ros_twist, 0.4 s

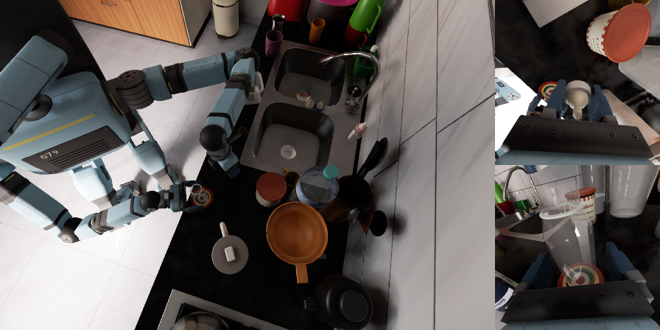R 466 324 963, 32 94 -8, 95 -32 0, 85. L 472 461 1094, 23 15 -96, 95 16 26, 39. Camera 768 356 1871, -33 19 -92, 47 88 1

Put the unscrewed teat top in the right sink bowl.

right_twist: {linear: {x: -0.043, y: -0.126, z: 0.023}, angular: {x: -0.05, y: 0.02, z: 0.00}}
right_gripper: {position: 0.091}
left_twist: {linear: {x: 0.006, y: 0.245, z: -0.020}, angular: {x: 0.22, y: -0.26, z: 0.02}}
left_gripper: {position: 0.029}
